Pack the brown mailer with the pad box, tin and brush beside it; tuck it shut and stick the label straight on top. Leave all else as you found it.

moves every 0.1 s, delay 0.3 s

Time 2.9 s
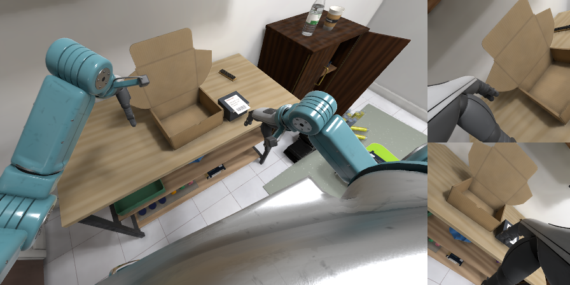C556 R538613335500600500458500591096t515488623i521606624m504606625e600597273 L440590343500600500542500409096t515512623i521394624m504394625e417578266

hold
R498492505495498500500 L507501498501506501500t500494501i500506501m500506500e494498498
R495480513488496500500 L518503494501516502500t500489501i500511501m500512500e486495495
R492471518484494501500e490483561 L524505492501523503500t500489501i500512501m500512500e482493494
R492468519482493501500e495471563 L526506492501525503500t500487500i500512500m500512500e486496494
R495475514486495500500e499473545 L527505491502525502500t500488500i500511500m500512500e492500494
R499488506e500486520 L527504490502525502500t500488500i500511500m500512500
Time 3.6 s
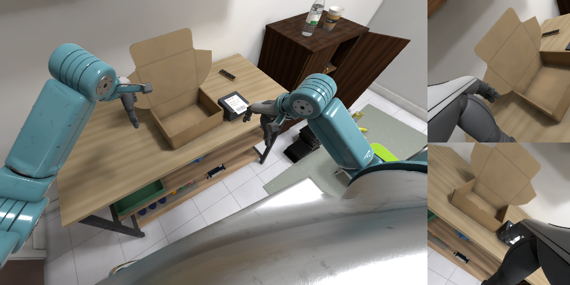C556 R537607338500599489454510589096t515488623i521606624m504606625e598596282 L445591342498600501528502404087t515504624i521403626m504402625e414577265

Re501497503 L526505490502525502500t500487500i500511500m500512500
R500500499500500501500 L526505491502524503500t500489500i500511500m500512500
L526505491501524503500t500495500i500506500m500503500
L527505491501525502500t500492499i500506499m500503499
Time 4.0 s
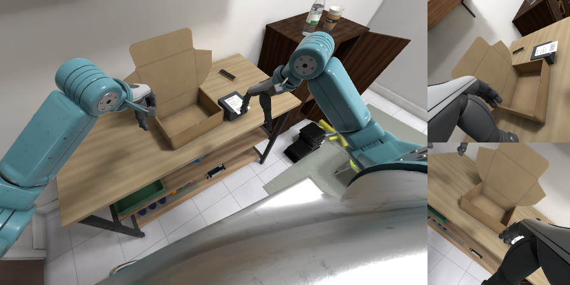C556 R535599342501596473449523583096t515488623i521606624m504606625e597586300 L456593338495600506491505401059t515490624i521417626m504416625e410576263

L526505491502525502500t500501500i500503500m500503500
L526505491502524503500t500497500i500503500m500505500
L519504494501518502500t500492499i500506499m500503500
L509501498t502477495i500515497m500506498
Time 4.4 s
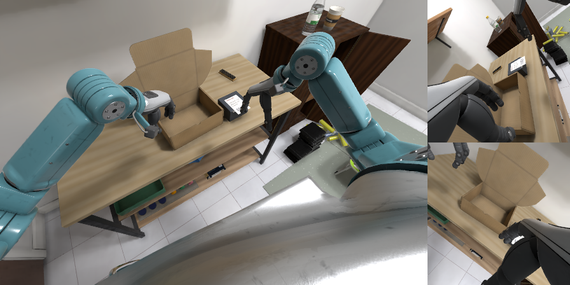C556 R535599342500596473449523583096t515488623i521606624m504606625e597587300 L467596334493599510456506411041t515480624i521426625m504423625e410577262

Lt500498500i500502500m500501500
L500500500500500500500t499506501i500495501
Lm500498501
B504498503
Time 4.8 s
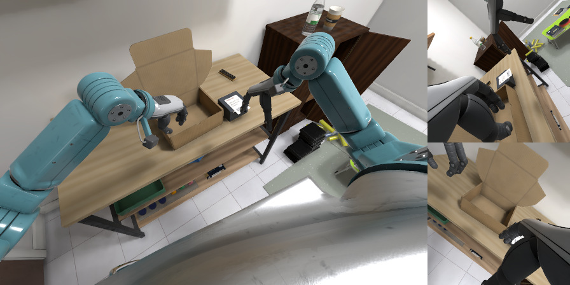C556 R535599342500596474449523583096t515488623i521606624m504606625e597587300 L474597332493599513438506422020t516468622i521436624m504429624e411576263

B513494511
B526489522
R499501504 B538484532
B547480539
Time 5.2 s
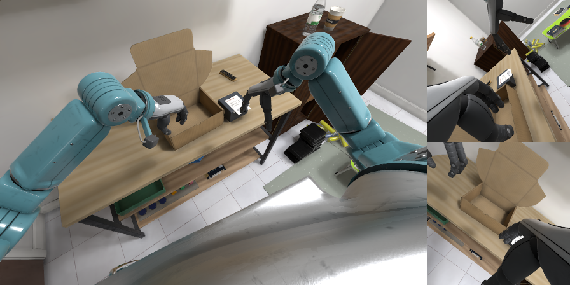C555 R535599342500597474449523583096t515488623i521606624m504606625e597587299 L474597332493599514438506422035t515478624i521428625m504428625e411577264

B552477543
B555476545
B554477545
B549480542
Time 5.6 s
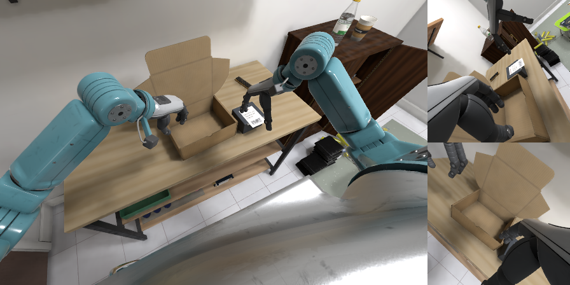C556 R535599342500596474449523583096t515488623i521606624m504606625e597587300 L474597332493599513438506422035t515478624i521428625m504428625e411577263

L499500499 B541483535
B531487526
B519492516
hold
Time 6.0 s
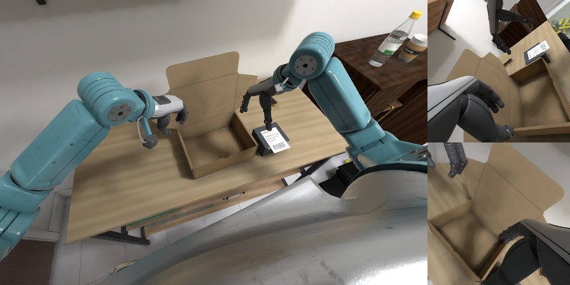C556 R535599342500596473449523583096t515488623i521606624m504606625e598587295 L474597332493599513438506422035t515478624i521428625m504428625e411576261

hold
hold
hold
hold
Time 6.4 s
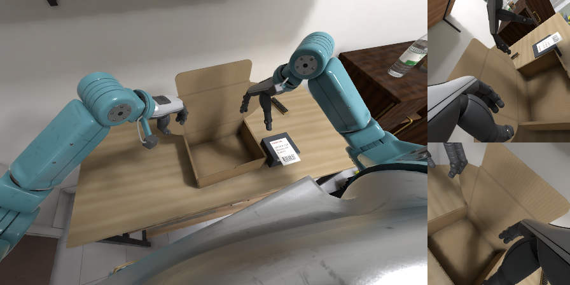C556 R535599342500596473449523583096t515488623i521606624m504606625e597586300 L474597332493599513438506422035t515478624i521428625m504428625e411576263

hold
hold
hold
hold
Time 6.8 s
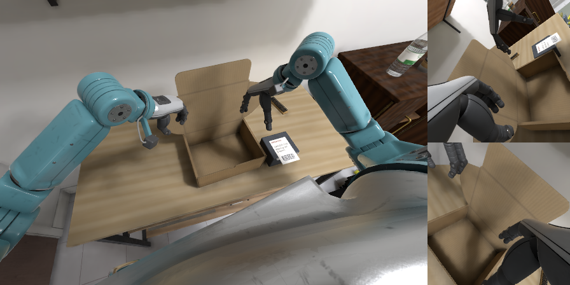C556 R535599342500596473449523583096t515488623i521606624m504606625e597587300 L474597332493599513438506422035t515478624i521428625m504428625e411577263

R500501500 L500501500
R500504500e504501501 L500505500e501506500
R500511500e507504502 L500511500e502515501
R500519501e508510503 L500518501e502523502
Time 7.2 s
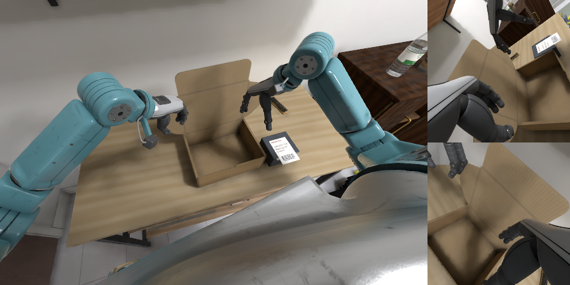C556 R535599342500596474449523583096t515488623i521606624m504606625e597587300 L474597332493599513438506422035t515478624i521428625m504428625e411577263

R500524501e508514502 L500524501e501527501
R500528500e508516500 L500529500e501529500
R500526499e507516501 L500525500e500527501
R500523500e506516502 L500523500e500526502
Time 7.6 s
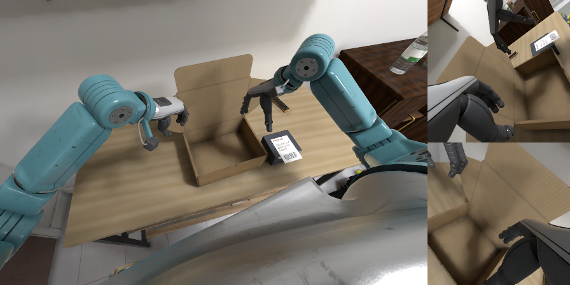C556 R535600341500596473449523583096t515488623i521606624m504606625e600583299 L474598331493599513438506422035t515478624i521428625m504428625e412577262

R500521501e504516503 L500521500e500525503
R500520500e504516503 L500521500499500500500e500525503
R500521499e505515503 L500521500e500525503
R500521500e505515503 L500521500e499525503
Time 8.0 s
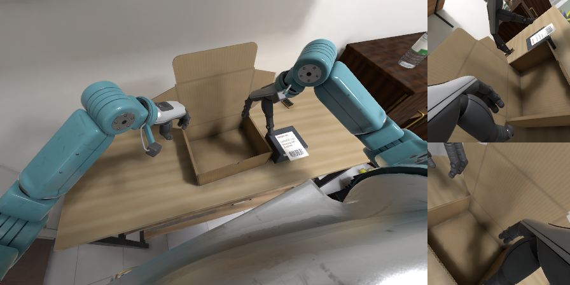C556 R536601339500596474449523583096t515488623i521606624m504606625e604581297 L475599329493599513438506422035t515478624i521428625m504428625e413579260

R500521500e505514503 L500521500e499525503
R500520500e506513503 L500520500e499525503
R500518500e506511504 L500517500e500524504
R500513500e506508506 L500512500501500500500e500521506
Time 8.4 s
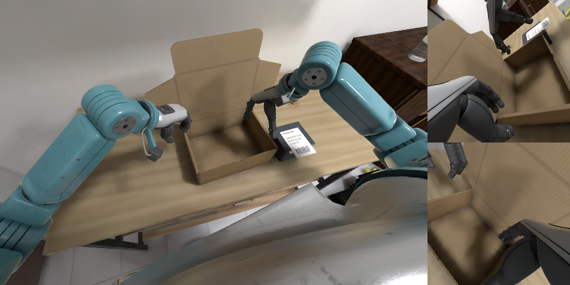C556 R538601336500596474449523583096t515488623i521606624m504606625e607578296 L477599326493599513438506422035t515478624i521428625m504428625e414581259

Re506500505 Le500513504
hold
hold
L500501499
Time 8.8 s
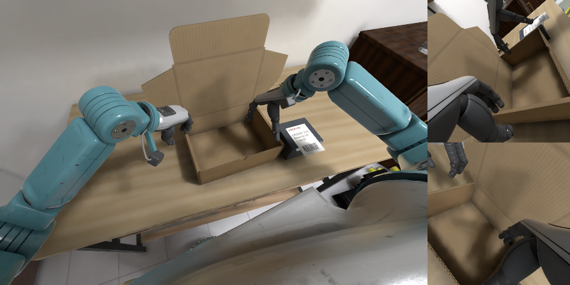C556 R539599333500596473449523583096t515488623i521606624m504606625e611574294 L478597323493599513438506422035t515478624i521428625m504428625e415582258

hold
hold
L502503504500508501500
L504505508499519503500
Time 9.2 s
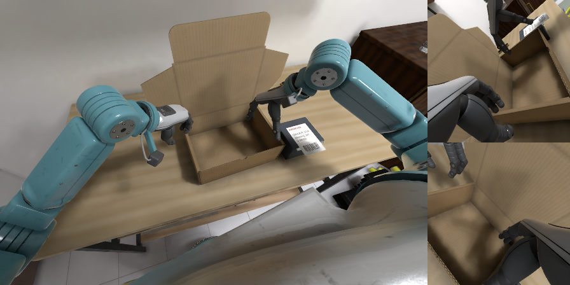C556 R539598333500596474449523583096t515488623i521606624m504606625e612573295 L478596323493599514438507422035t515478624i521428625m504428625e415583258

L506506511499525503500
L506506511500526503500
L506506511500525503500
L505506511500524503500
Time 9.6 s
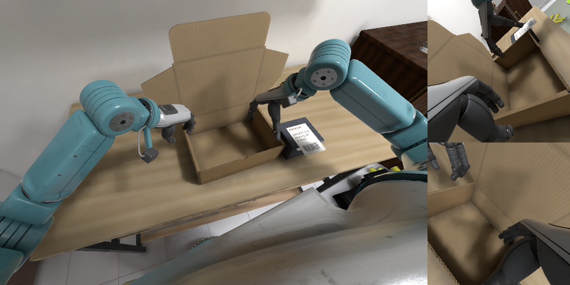C556 R539599333500596474449523583096t515488623i521606624m504606625e612573295 L479597325493599514428505430035t515478624i521428625m504428625e415581260

L504504508500517502500
L501502503
hold
L500500499500500500500
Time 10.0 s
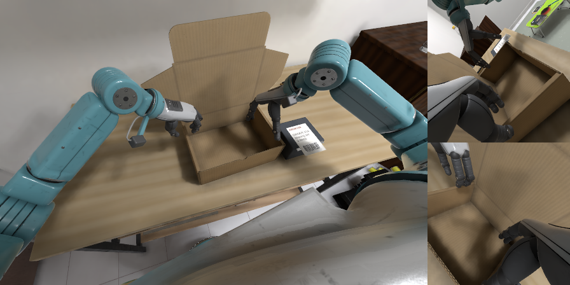C556 R539599333500596474449523583096t515488623i521606624m504606625e612573295 L481600330494599516407500464035t515478624i521428625m504428625e417576265

L500501500t501498500i500501500m500501500
L500508501t501495500i500505500m500505500
L500516501
L500521500t500496500i500505500m500505500
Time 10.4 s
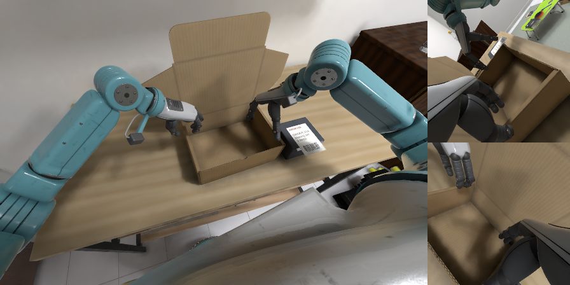C556 R539599333500596474449523583096t515488623i521606624m504606625e612573295 L482600330494599516406500467035t515478624i521428625m504428625e418575266

L500522500t500497500i500505500m500505500
L500519500t500497500i500505500m500505500
L500514500t500497500i500505500m500505500
L500509500t500496500i500505500m500505500
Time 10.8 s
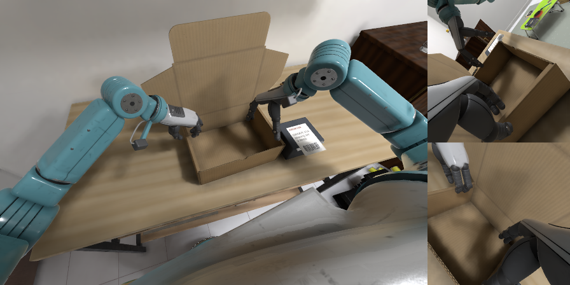C556 R539599333500596474449523583096t515488623i521606624m504606625e612573295 L482607330494599516406500467025t515473624i521433625m504433625e418578264

Lt500496500i500505500m500505500
Lt500496500i500505500m500505500
Lt500496500i500505500m500505500
Lt499496500i500506500m500499500
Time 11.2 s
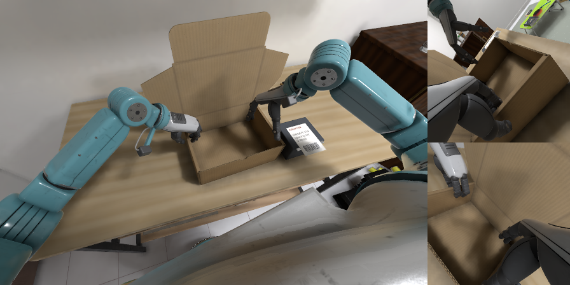C556 R539599333500596474449523583096t515488623i521606624m504606625e612573295 L482612330494599516406500467015t516470624i521440625m504440625e419580263

L499501500t499496500i500506500m500498500
Lt500496499i500503499m500502499
Lt501491497i499506497m500505499
Lt502485495i499510495m500507498
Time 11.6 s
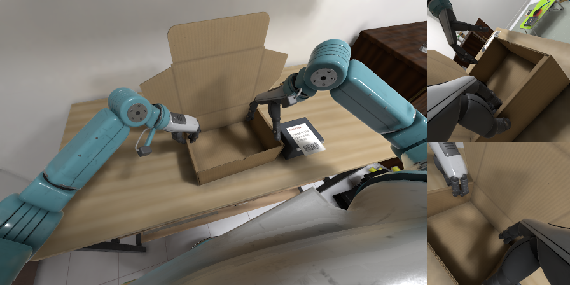C556 R539599333500596474449523583096t515488623i521606624m504606625e612573295 L482612330494599516406500467008t515467624i521444626m504443626e419580263

Lt502485495
Lt502485495i499511496m500506498
L494500498
L486500495
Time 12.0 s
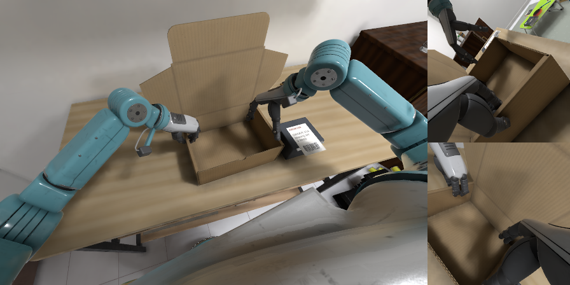C556 R539599333500596474449523583096t515488623i521606624m504606625e612573295 L482613330494599516406500467005t515465624i521445625m504444625e419580262

L478500492
L473500490
L468500489
L464500488
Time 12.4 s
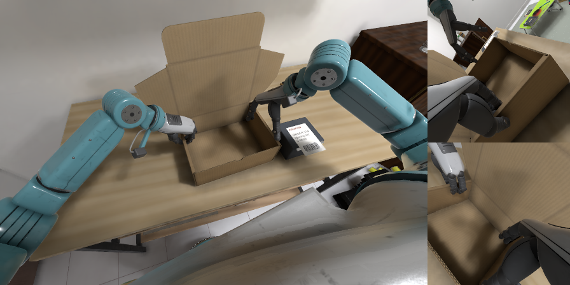C556 R539599333500596474449523583096t515488623i521606624m504606625e612573295 L478612329494599516406500467005t515464624i520445626m504445625e416581261

L462500487
L462500487
L462500487
L462500487
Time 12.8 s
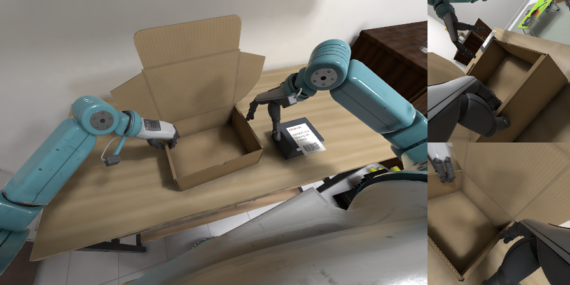C556 R539599333500596474449523583096t515488623i521606624m504606625e612573295 L464612324494598516406500467005t515465624i520445626m504445625e407581254

L462500487
L462500487
L462500487
L462500487
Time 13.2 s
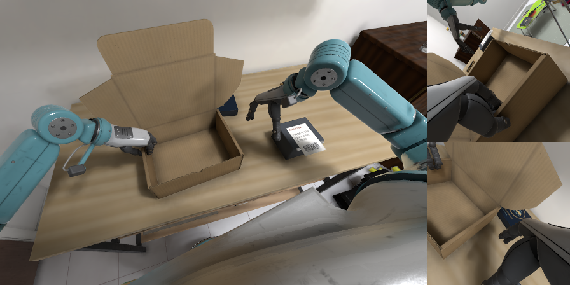C556 R539599333500596474449523583096t515488623i521606624m504606625e612573295 L448612319494598516406500467005t516465624i520445626m504445625e398580245

L462500487
L462500487
L462500486
L463500486
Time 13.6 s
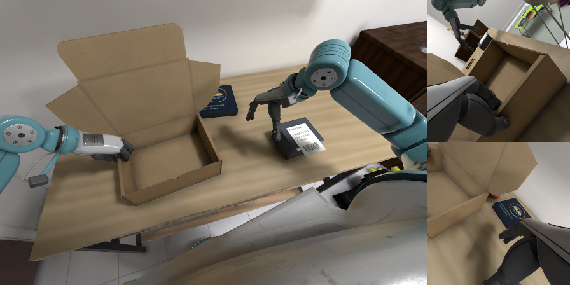C556 R539599333500596474449523583096t515488623i521606624m504606625e612573295 L433612314494598516406500467005t516465624i520445626m504445625e390578235

L462500487
L463500487
L466500488
L469500490t500485495
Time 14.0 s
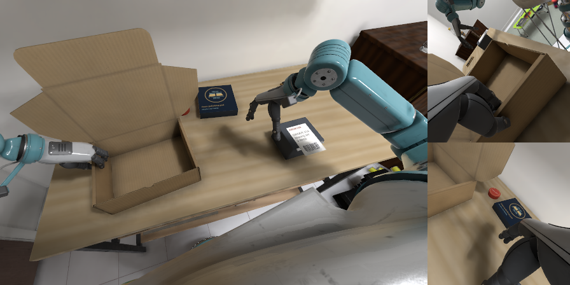C556 R539599333500596474449523583096t515488623i521606624m504606625e612573295 L415612307494598516406500467005t516465624i520445626m504445625e385574226

L474500491
L479500493
L488500496
L495500498
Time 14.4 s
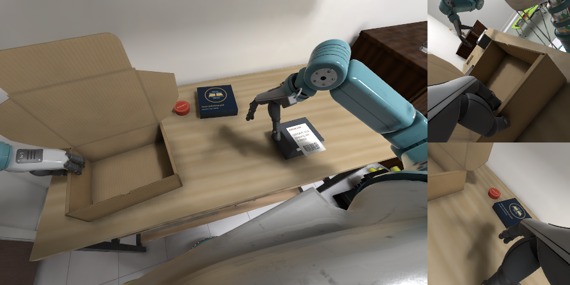C556 R539599333500596474449523583096t515488623i521606624m504606625e612573295 L402612303495599516406500467005t516465624i520445626m504445625e382572221

hold
hold
L500499500t501488496i500510496
L500498500t500495499i500504499m500502499
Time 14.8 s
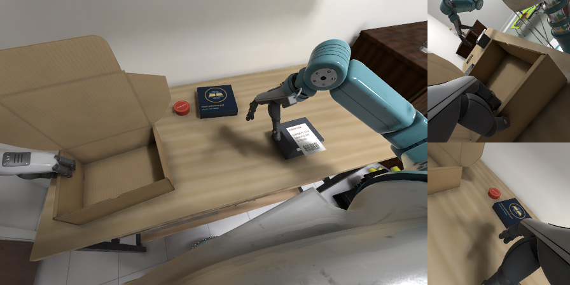C556 R539599333500596474449523583096t515488623i521606624m504606625e612573295 L396612301494599516406500467005t515465624i520445626m504445625e381570219

L500497500t500501500i500499500m500499500
L500497500t500501500
L500494500t500501500i500498500m500498500
L500489500t500502500i500498500m500498500
L500483500t500504500i500495500m500495500
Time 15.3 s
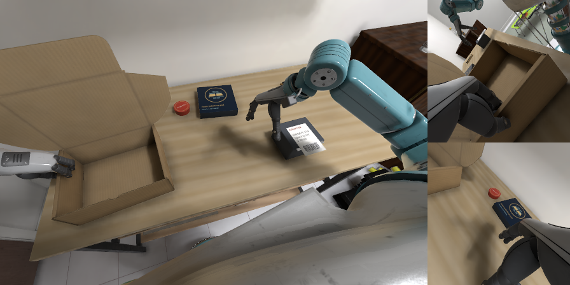C556 R539599333500596474449523583096t515488623i521606624m504606625e612573295 L396612301494599516406500467006t515466625i521444626m504444626e381570219

L501478500t500510500i500489500m500489500
L501474500t500514500i500485500m500486500
L500473501t500511500m500487500
L500482500t500505500
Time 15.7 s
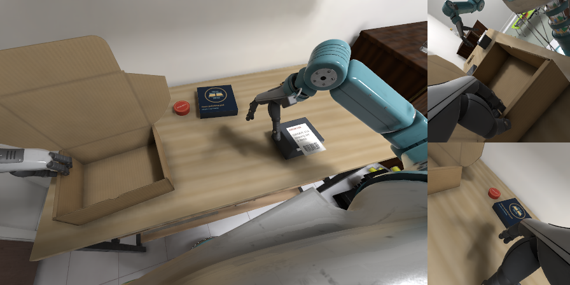C556 R539599333500596474449523583096t515488623i521606624m504606625e612573295 L396607301494598516406500467012t515468625i521441626m504442626e380569219

hold
hold
hold
hold
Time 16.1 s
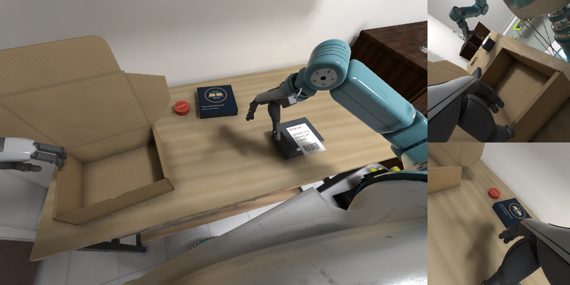C556 R539599333500596474449523583096t515488623i521606624m504606625e612573295 L396597301494598516406500467039t515480625i521427626m504427626e379565220

Rt517509502i501507497m500503500
Rt548539497i502520490m500516497
Rt560569479i504529482m500529491
Rt540589459i505532475m500538481
Rt501582454i504521482m500531480
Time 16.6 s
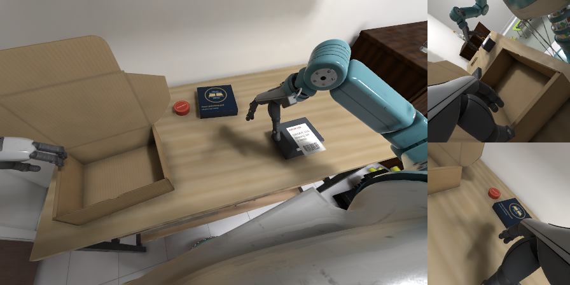C556 R539599333500596474449523583096t518489624i521607624m504607625e612573295 L396597301494599516406500467039t515480625i521426626m504426626e379565220

Rt482553469m500516488
Rt480526484i500502497m500505495
Rt489508496i499491507m501497502
Rt498501500i498470515m501479512
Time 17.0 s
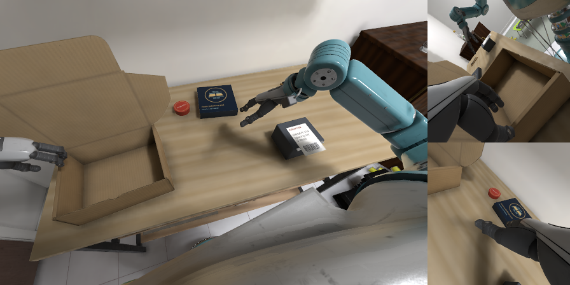C556 R539599333500596474449523583051t579577590i526639603m504646609e612573295 L396597301494599516406500467039t515480625i521426626m504426626e379565220

Rt503496503i497451510m501454514
Rt504495504i498450498m500445504
Rt504495504m500455494
Rt503497501
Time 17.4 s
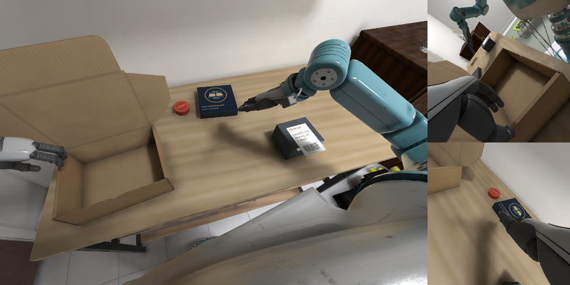C556 R539599333500596474449523583021t559602575i526631607m505645609e612573295 L397597301494599516406500467039t515480625i521426626m504426626e379565220

Rt502498501
hold
Li500499499
Lt515494500i501488500m500495501
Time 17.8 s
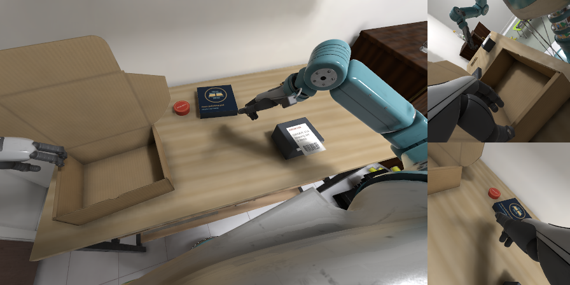C556 R539599333500596474449523583000t563597579i524582606m505586612e612573295 L396597301494599516406500467039t515480625i521426626m504426626e379565220

Lt540475493i502471497m500474503
Lt552453478i504449485m500451497
Lt538438461i505444473m501436482
Lt504436454i504463479m501446473
Lt488456467
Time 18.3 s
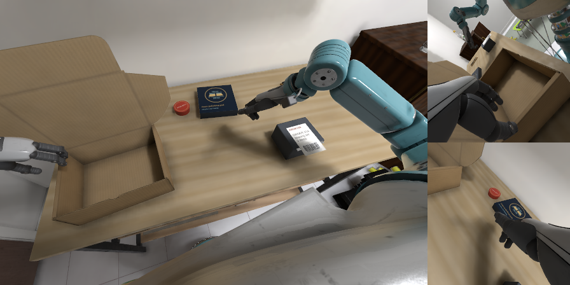C556 R539599333500596474449523583000t564596580i524581605m505584611e612573295 L396597301494599516406500467043t531474625i521414626m504418627e379565220

Lt488479483i501492492
Lt492492494
R499501503501501500500 Lt496498500
R492506518504505500500
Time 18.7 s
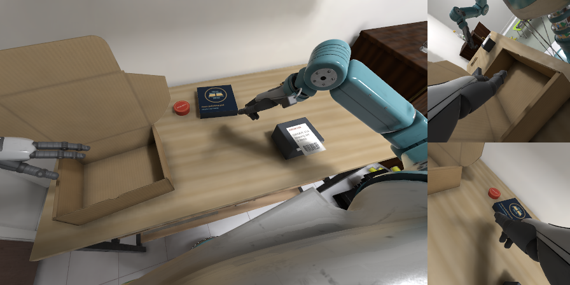C556 R539599333500596474449523583000t564596580i524581605m505584611e612573295 L396597301494599516406500467032t564403579i526362602m504350606e379565220

R483512534508509500500
R478514543510511500500 Lt501501500
R477513545511511500500 Lt501500500
R478512545511511499500 Lt499500500
